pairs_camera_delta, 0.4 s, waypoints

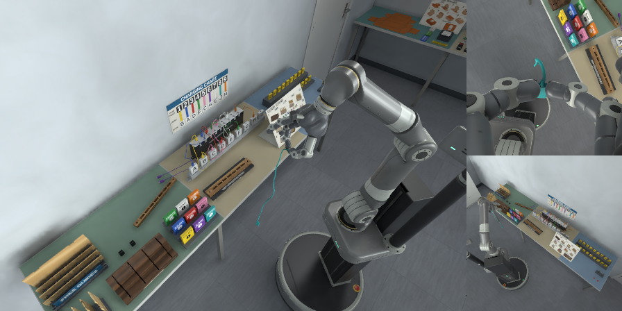R 188 -21 905, -43 67 60, -33 -74 59, 5, tips 0 -17 159, 30 95 176, 0 11 161, -30 95 177. Base. Camera 1442, 0 -65 -76

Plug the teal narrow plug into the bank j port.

position x=+1 y=+0 z=-1 rotation rx=-0.1 ry=+0.0 rz=+0.0 grip=-5 thumb thumb_x=+0 thumb_y=+6 thumb_z=-4 index index_x=+0 index_y=+0 index_z=+0 middle middle_x=+0 middle_y=-8 middle_z=-5 ring ring_x=+0 ring_y=+0 ring_z=+0 | base forward=+14 left=+0 turn_left=-2.7
